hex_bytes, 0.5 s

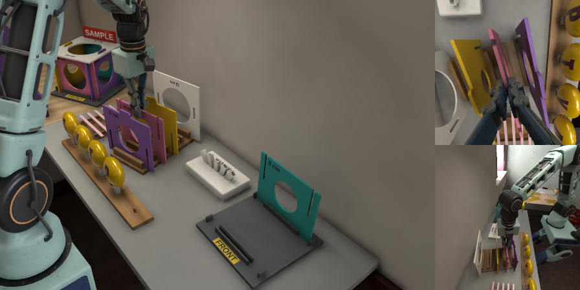R -205 561 950, 0 100 0, -61 0 -79, 4. Base. Camera 718, 1 58 82, 100 -2 0

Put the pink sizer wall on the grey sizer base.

8067FE5A9800800800FFF800800800
